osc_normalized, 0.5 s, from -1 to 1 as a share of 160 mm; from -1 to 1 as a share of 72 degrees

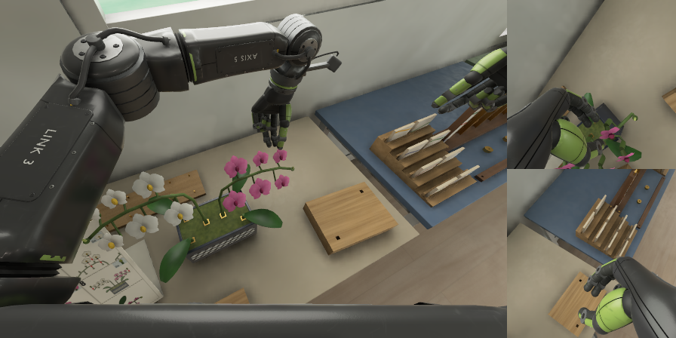R 431 -367 435, -2 55 -83, 44 -74 -50, 25, tips 15 27 124, 23 67 125, 6 67 125, -10 40 66, -21 39 60. L 449 -58 304, -62 -2 -79, -72 -38 58, 25, tips 15 -27 124, 24 -67 126, 6 -67 125, -10 -41 64, -22 -40 58. Base. Head 0 54. Camera 96 -3 684, 58 0 -81, 0 -100 0

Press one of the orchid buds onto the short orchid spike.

[0.000, 0.003, 0.001, 0.000, 0.000, 0.000, 0.49, 0.000, 0.000, 0.000, 0.000, 0.000, 0.000, 0.000, 0.000, 0.000, 0.000, 0.000, 0.000, 0.000, 0.000, 0.000, 0.035, 0.550, 0.077, -0.017, -0.060, -0.101, 0.46, 0.000, 0.000, 0.000, 0.000, 0.000, 0.000, 0.000, 0.000, 0.000, 0.000, 0.006, 0.012, 0.005, 0.002, 0.007, 0.000, 0.000, 0.000, 0.000, 0.000]
